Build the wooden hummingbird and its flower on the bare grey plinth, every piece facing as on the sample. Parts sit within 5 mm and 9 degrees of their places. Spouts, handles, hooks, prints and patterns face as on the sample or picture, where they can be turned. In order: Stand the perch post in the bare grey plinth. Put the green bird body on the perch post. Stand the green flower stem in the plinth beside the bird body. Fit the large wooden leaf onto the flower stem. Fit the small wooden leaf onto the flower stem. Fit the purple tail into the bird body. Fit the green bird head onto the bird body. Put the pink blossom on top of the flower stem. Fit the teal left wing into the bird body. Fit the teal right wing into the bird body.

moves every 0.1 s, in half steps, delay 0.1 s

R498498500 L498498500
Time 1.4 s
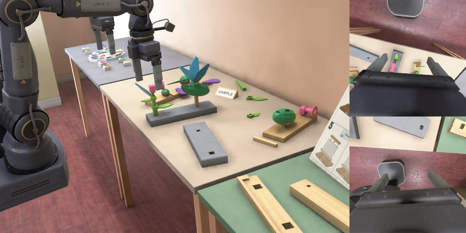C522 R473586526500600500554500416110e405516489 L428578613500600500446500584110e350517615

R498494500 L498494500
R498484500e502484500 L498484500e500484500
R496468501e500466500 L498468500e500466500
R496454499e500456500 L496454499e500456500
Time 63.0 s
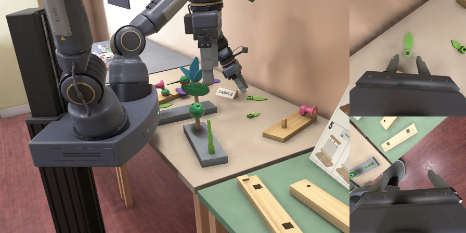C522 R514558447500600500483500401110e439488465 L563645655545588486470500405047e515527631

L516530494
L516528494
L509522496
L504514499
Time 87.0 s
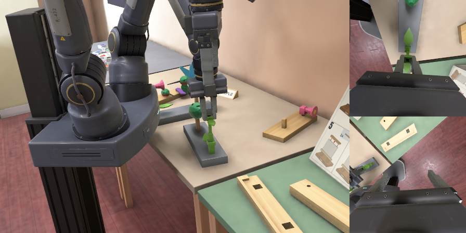C522 R514558447500600500483500401110e439487465 L515619528500600500598500518019e487496563

hold
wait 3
L500508502
L500516502500500502500
L500526502
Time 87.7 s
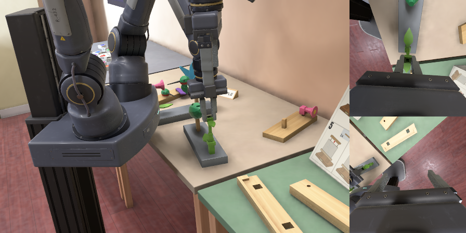C522 R514558447500600500483500401110e439487465 L515620528500600500598500518019e489497562

L500532502
L498536501499498498500
L498536501
L497528503
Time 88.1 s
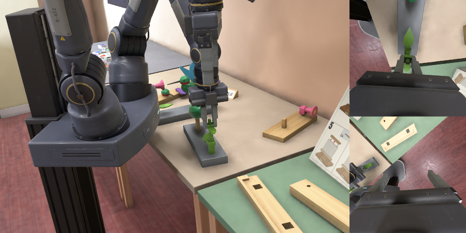C522 R514558447500600500483500401110e439487465 L515627528500600499598500518019e492501558

L497520503502500500500
L497510503
hold
hold
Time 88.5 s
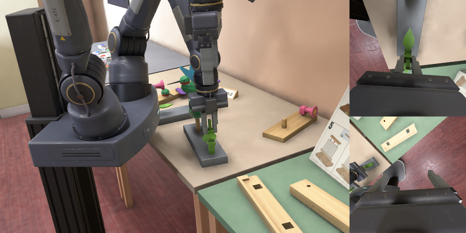C522 R514558447500600500483500401110e439487465 L515630528500600500598500518019e492502557

L498504501500500500500
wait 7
L498502501500500500540
L498502501500500500540
L498502501500500500540
L498500501500500500540
L498500501500500500540
L498496501500500500540
L500484502498500500540
L500468502498500500540
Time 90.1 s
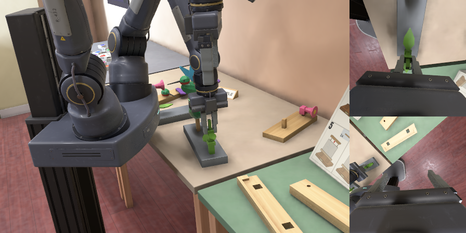C522 R514558446500600500483500401110e439488465 L515629527500600500598500518024e492501557

L499446504500500500540
L497430503500500500540
L498418510500500500540e460460548
L495414521500500500538e455460557
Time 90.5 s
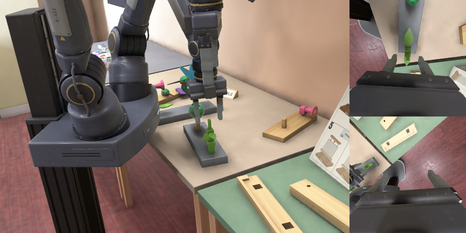C522 R514558446500600500483500401110e439487465 L515615528500600499598500518066e485494566

L492414543e456460574
L488414565500502500500
L484422585502506500500
L483434595502512499500
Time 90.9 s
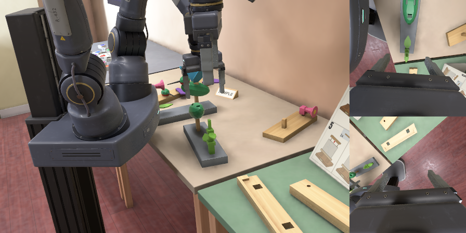C522 R514558447500600500483500401110e439487465 L513598540500600500599500517097e475486585

L482442607504516499500
L482452611506520499500
L481460615506522499500
L479468614506526499500
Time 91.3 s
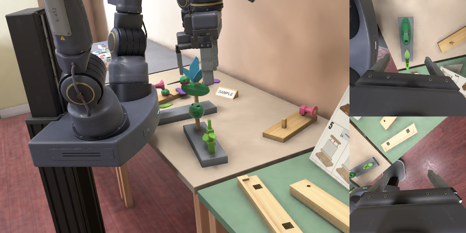C522 R514558447500600500483500401110e439487465 L510587563501600502600499503097e464485609

L480472619507528498500
L479478620507528498500
L480484619508528500500
L479488620508530500500e429544582
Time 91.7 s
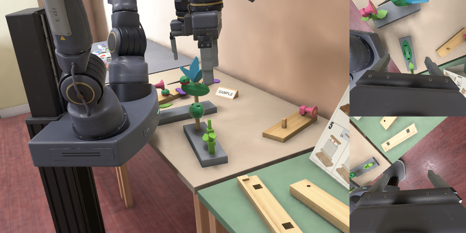C522 R514558447500600500483500401110e439487465 L506582587503600506599498483097e449491630

L479494620508530500500e428550575
L482498619510530500500e429552563
L481504621510530500500
L482508619510530500500
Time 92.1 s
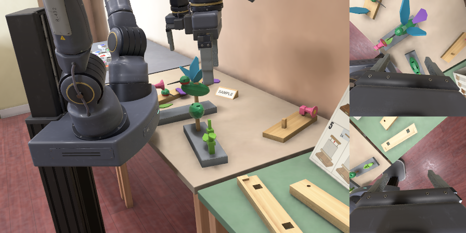C522 R514558447500600500483500401110e439488465 L502582612505599510592499462097e434503644

L482514619510530500500
L481520621510530500500
L482528617508528500500e445550522
L483536615510526500500e452548519
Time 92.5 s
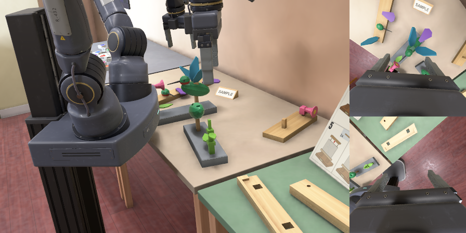C522 R514558447500600500483500401110e439487465 L498586637507599514582502443097e420513650

L483544613510526502500e463544518
L482552607510524502500
L485562603508522502500
L488572594508520500500
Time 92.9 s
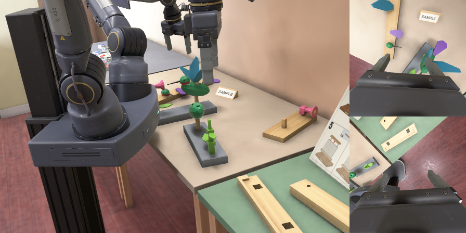C522 R514558447500600500483500401110e439488465 L495598659508598517572506430097e414522653

L490582586506514499500e495548528
L490590576504508499500e500554533
L493598562504504501500e508558537
L494604550e511564538
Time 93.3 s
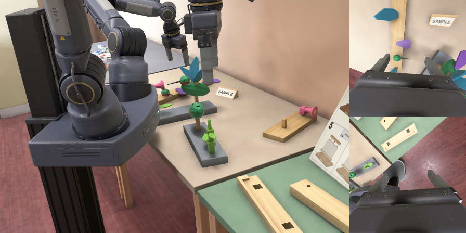C522 R514558447500600500483500401110e439487465 L493617674509598519566508426097e414533660

L498596534
L499580522
L500562510
L499546504
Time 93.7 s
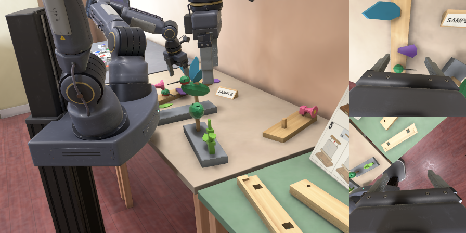C522 R514558447500600500483500401110e439487465 L493634680509598519566509425097e416545666

L500524502
L500506500
hold
hold
hold
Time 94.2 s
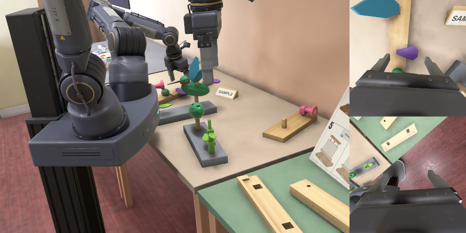C522 R514558447500600500483500401110e439487465 L493638680509598520566509426097e417547667

hold
hold
L499498498
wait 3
L500504500
L500512502500502500500
L499522504
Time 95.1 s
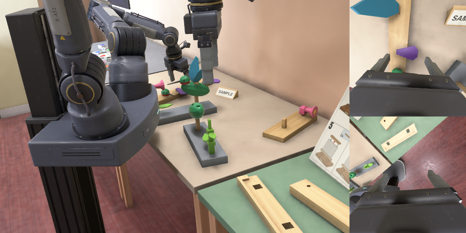C522 R514558447500600500483500401110e439487465 L493639680509598520566509425097e417547667

L501530506500502498500
L502534509
L501532506
L501524504
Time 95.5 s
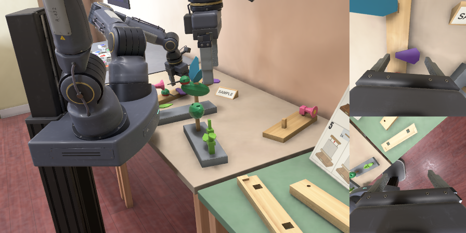C522 R514558447500600500483500401110e439487465 L493646681510598520565508425097e418552668

L501514502e499518504
L500506500
hold
hold
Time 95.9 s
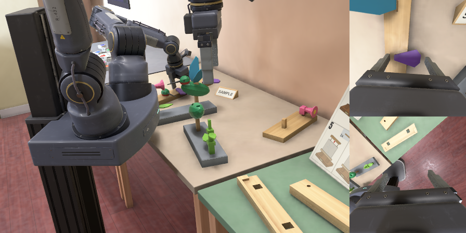C522 R514558447500600500483500401110e439487465 L493648682510598520565509425097e418555669

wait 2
L500498500500500500460
L500498500500500500460
L498498500502500500460
hold
L498500500500500500500
L500500500500500500460
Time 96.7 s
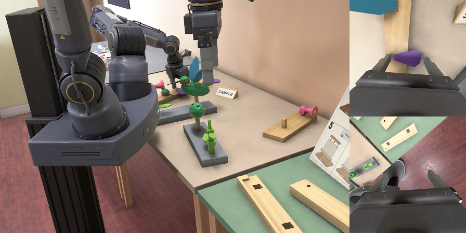C522 R514558447500600500483500401110e439487465 L493648682510597520565509425078e418555669

L500500498500500500460
L500500498500500500490
L500496498497500497490
L498492500495500495490
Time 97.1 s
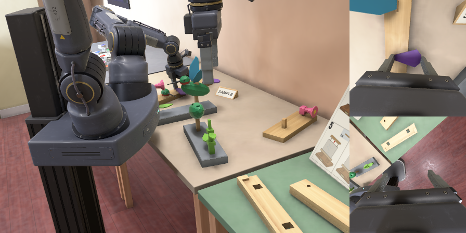C522 R514558447500600500483500401110e439487465 L493648682510597520565509425072e418555669

L498480500493500494500
L498466500495500495500
L500454500497500495500
L499446498499500498500
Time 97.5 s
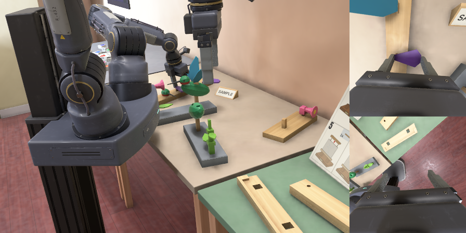C522 R514558447500600500483500401110e439487465 L493643682513598516565504424072e415550667

L500430492e490458483
L502412484
L503406472498490500500
L503406462494474501500
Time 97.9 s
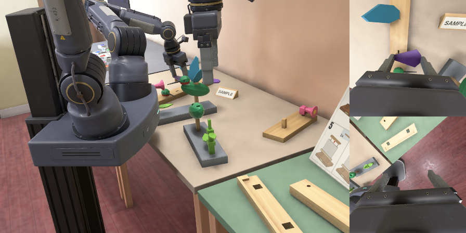C522 R514558447500600500483500401110e439487465 L493627680514598516566503425072e413539662

L505414452490460500500
L506428450490452500500
L505438446490448500500e513452479
L505448446490448500500e515458481
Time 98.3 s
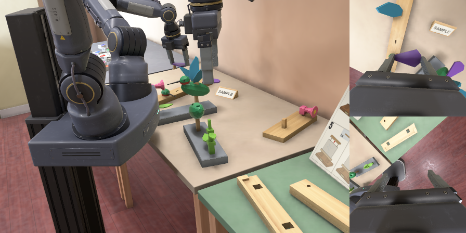C522 R514558447500600500483500401110e439487465 L495610670510599514585499448072e415526657

L505454446492448500500e517456479
L505458446491448502500
L505464444491448502500
L505468444494448501500
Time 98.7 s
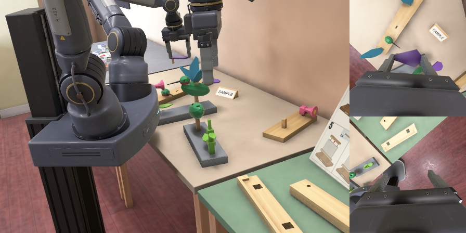C522 R514558447500600500483500401110e439487465 L496601658505599510599497484072e419516652

L505472446494448501500
L505474444493448502500
L505478444493448502500e528466478
L505480444495448503500e526468477
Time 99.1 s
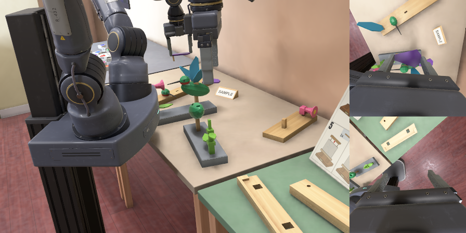C522 R514558447500600500483500401110e439487465 L497595647500600507598499522072e425508646

L505482444497448503500e528468476
L504484439497448505500
L504488441497448505500
L506490440497446505500
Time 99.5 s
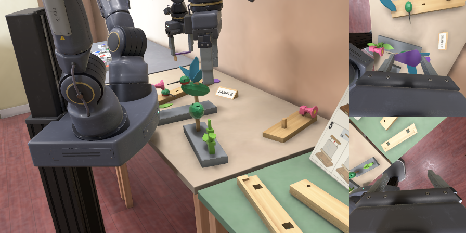C522 R514558447500600500483500401110e439487465 L498591634495600504583502556072e431501641

L507494438499448504500
L507496438499448506500
L505498437499448506500
L505502437501448506500
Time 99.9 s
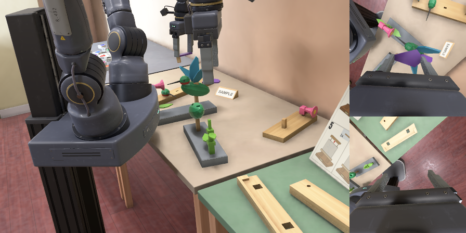C522 R514558447500600500483500401110e439487465 L500590621490599500555505583072e439495634

L506508433501448506500
L507512430501448506500
L507520430502448509500
L505528427502448509500
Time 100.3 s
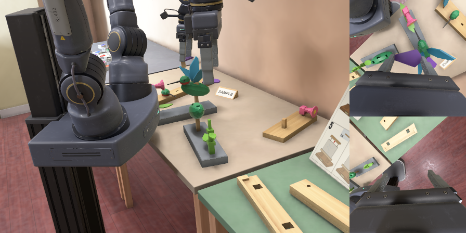C522 R514558447500600500483500401110e439487465 L502593607486599497520506598072e450489626

L507542430502450509500
L506560432504454507500
L506574442503464505500
L503576462501482502500
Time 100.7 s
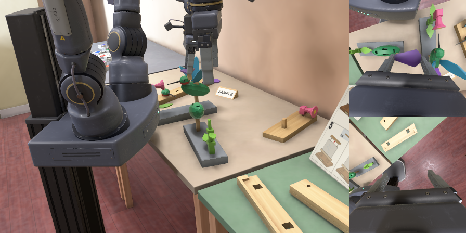C522 R514558447500600500483500401110e439487465 L503603592480598494485503599072e469486610

L501566480e577510436
L499544494e553512461
L498524500
L498510501
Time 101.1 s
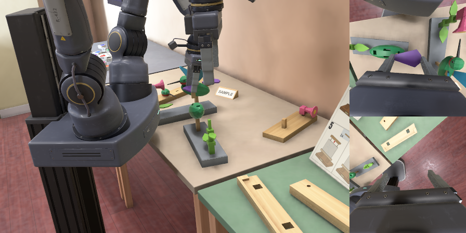C522 R514558447500600500483500401110e439487465 L504615588480598494481502598072e481488600

hold
hold
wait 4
L498502501
L498506501499502498500
